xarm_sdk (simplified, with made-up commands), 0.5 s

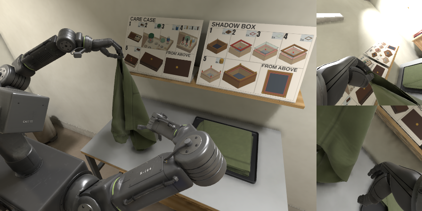R 489 -220 153, 9 1 -100, 98 17 9, 57, tips 13 5 105, 17 74 105, 4 74 106, -10 75 102, -23 76 91. L 529 -11 491, 36 -44 -82, -53 63 -57, 0, tips 18 -45 100, 18 -54 106, 3 -46 104, -11 -44 102, -23 -46 92. Base. Camera -68 -469 782, 72 34 -60, 40 -91 -3
right.set_servo_cartesian([489.2, -219.6, 152.7, 175.0, 0.3, 99.7])
right.set_gripper_position(599)
right.move_thumb(12.7, 4.8, 104.6)
right.move_index(17.4, 74.3, 105.4)
right.move_middle(3.5, 74.2, 105.6)
right.move_ring(-10.3, 75.2, 102.2)
right.move_little(-23.3, 76.0, 91.4)
left.set_servo_cartesian([528.6, -11.0, 491.0, -145.3, -0.2, -140.2])
left.set_gripper_position(0)
left.move_thumb(17.9, -44.9, 99.5)
left.move_index(17.8, -54.4, 106.2)
left.move_middle(3.4, -46.3, 103.6)
left.move_ring(-10.8, -44.1, 102.2)
left.move_little(-23.4, -46.0, 91.9)
base.move(0.0, 0.0, 0.0)

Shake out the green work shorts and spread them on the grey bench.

right.set_servo_cartesian([489.1, -219.6, 152.9, 175.0, 0.3, 99.7])
right.set_gripper_position(602)
right.move_thumb(12.8, 4.6, 104.6)
right.move_index(17.4, 74.1, 105.4)
right.move_ring(-10.4, 75.0, 102.2)
right.move_little(-23.4, 76.8, 91.4)
left.set_servo_cartesian([538.3, -18.1, 512.5, -142.3, -0.2, -140.2])
left.move_thumb(19.2, -72.0, 78.3)
left.move_index(16.1, -25.1, 92.4)
left.move_middle(4.0, -38.2, 99.4)
left.move_ring(-10.8, -44.0, 102.2)
